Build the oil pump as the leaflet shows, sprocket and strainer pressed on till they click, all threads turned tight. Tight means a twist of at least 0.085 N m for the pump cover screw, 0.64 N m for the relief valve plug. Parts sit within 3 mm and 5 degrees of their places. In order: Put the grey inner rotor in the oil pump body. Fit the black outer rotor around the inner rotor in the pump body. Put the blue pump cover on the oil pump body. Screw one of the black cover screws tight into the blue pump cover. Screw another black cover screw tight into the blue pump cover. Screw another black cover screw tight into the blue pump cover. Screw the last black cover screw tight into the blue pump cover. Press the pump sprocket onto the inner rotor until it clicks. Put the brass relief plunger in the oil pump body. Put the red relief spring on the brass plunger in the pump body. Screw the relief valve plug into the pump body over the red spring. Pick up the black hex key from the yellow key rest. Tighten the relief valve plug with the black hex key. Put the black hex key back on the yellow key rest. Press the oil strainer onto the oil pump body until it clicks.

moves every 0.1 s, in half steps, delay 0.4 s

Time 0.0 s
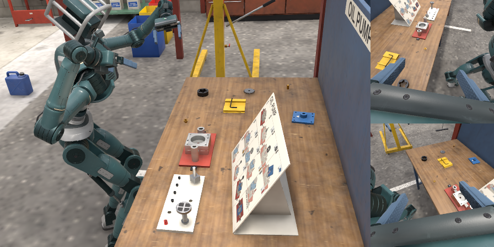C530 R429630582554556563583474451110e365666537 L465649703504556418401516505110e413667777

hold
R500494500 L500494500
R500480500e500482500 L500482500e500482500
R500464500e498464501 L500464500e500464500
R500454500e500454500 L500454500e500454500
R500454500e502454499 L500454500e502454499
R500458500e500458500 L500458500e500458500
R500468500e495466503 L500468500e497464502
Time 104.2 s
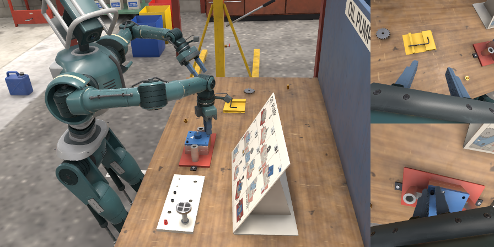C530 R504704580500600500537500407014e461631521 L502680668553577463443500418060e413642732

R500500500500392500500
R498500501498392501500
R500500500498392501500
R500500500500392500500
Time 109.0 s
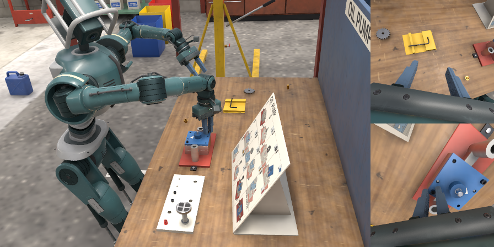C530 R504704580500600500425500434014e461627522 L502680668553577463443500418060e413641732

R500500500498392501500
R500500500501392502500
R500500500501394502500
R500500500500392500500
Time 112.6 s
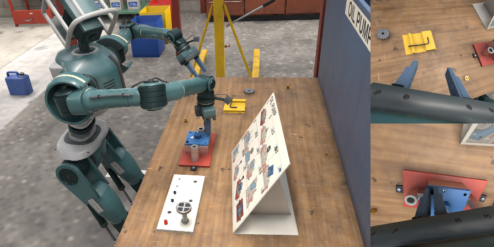C530 R503705580500600500507500400008e461631520 L502680668553577463443500418060e413641732

R502498499499616498500
R502498499499618498500e497476510
R502498499500618500500
R502498499500610500500
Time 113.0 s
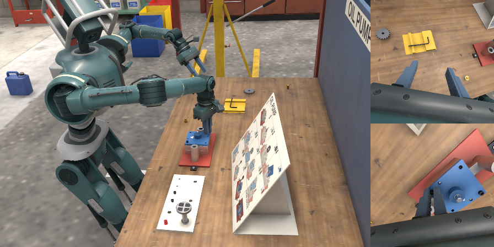C530 R503705580500600501427500432008e461629521 L502680668553577463443500418060e413641732

R502498499499566498500
R502498499499522498500
hold
hold
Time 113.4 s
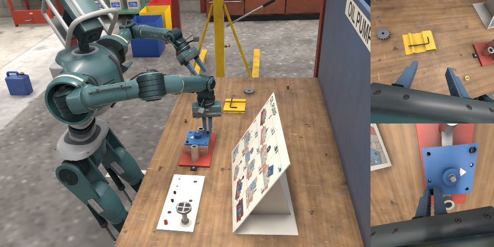C530 R504705581500600501401500513008e461625523 L502680668553577463443500418060e413641732

R502498499500450500510
R502498499500402500506
R500498500500386500500
R498502501500382500500
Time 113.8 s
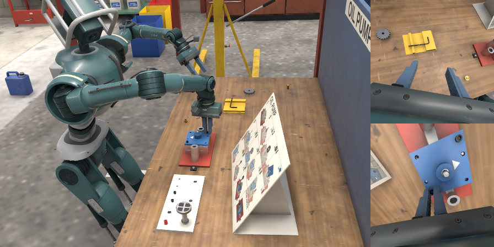C530 R504705581500600500405500532008e461624524 L502680668553577463443500418060e413641732

R499500498500384500500
R500500500498382501500
R498502501498384501500
R498502501500384500500
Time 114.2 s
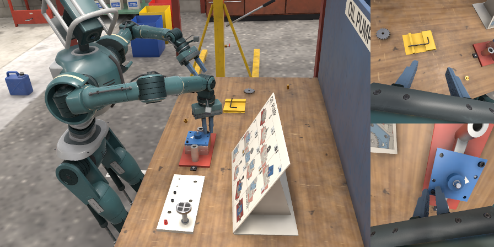C530 R504704580500600501407500464014e461626522 L502680668553577463443500418060e413641732

R500500500500384500500
R500500500498384501500
R500500500498382501500
R500500500501382502500e499506496
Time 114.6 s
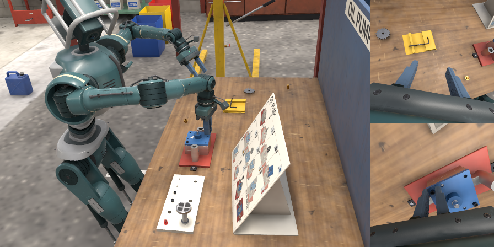C530 R504705580500600500469500405014e461630521 L502680668553577463443500418060e413641732

R500500500501384502500
R500500500500382500500
R500500500500384500500
R500500500500382500500
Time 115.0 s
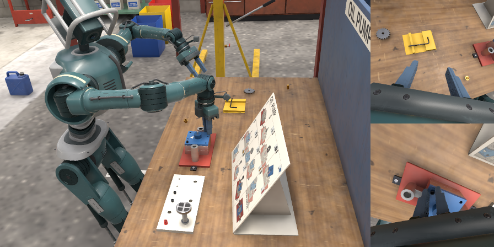C530 R504704580500600500554500416014e461633520 L502680668553577463443500418060e413641732

R500500500498384501500
R500500500498384501500
R500502503500382500500
R500500500500382500500
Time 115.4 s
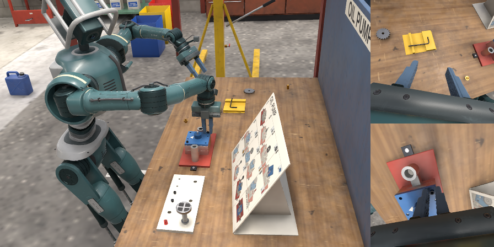C530 R504704580500600501599500490014e461634519 L502680668553577463443500418060e413641732

R500500500498384501500
R500500500498384501500e500502500
R500500500500384503500
R500500500501398502486
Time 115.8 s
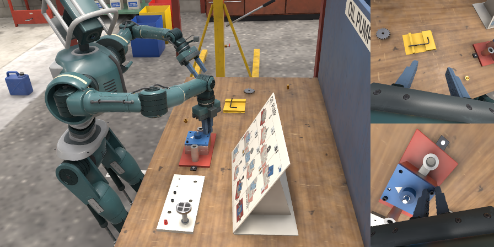C530 R504705580501600501570499571014e461637519 L502680668553577463443500418060e413641732

R500500500500480500500
R500500500499564498500
R500500500500602500500e501488504
R500500500502612499500
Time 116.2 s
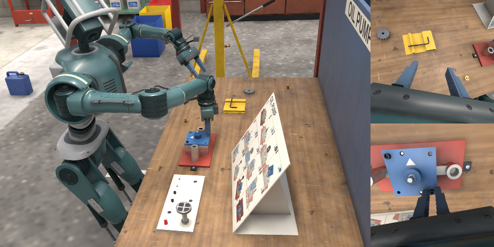C530 R504704580500600500491500600014e461638519 L502680668553577463443500418060e413641732

R500500500500612500500
R500500500500612500500
R501500502502612499500
R501500502500612497500
